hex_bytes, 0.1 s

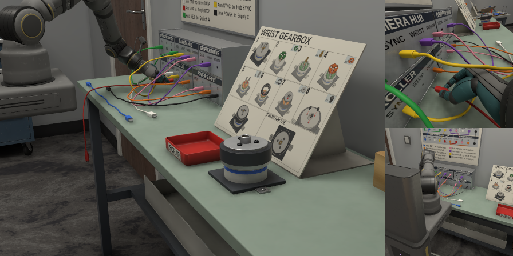R -109 387 1844, 68 61 41, 38 19 -90, 1, tips 16 30 104, 14 49 105, 6 38 52. Base. Camera 1224, -1 30 96, 100 4 0

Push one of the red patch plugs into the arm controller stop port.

829800830800800800FF6800800800800800800800800800800800800
